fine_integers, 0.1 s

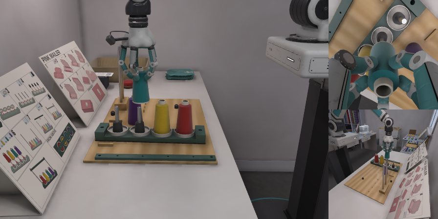R 630 89 231, -1 -1 -100, -30 -95 1, 39, tips 0 -27 146, 25 -9 146, 16 23 146, -16 22 146, -26 -8 146. Base. Camera 562 1058 471, -1 -94 -35, -100 1 1
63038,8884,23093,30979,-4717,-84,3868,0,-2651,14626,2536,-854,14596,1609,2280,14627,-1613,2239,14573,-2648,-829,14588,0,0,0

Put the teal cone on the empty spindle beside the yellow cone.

63472,9694,22108,31021,-4725,-38,2423,0,-1385,14050,935,-155,13796,608,681,13728,-593,802,13758,-948,-427,13789,-8,7,0
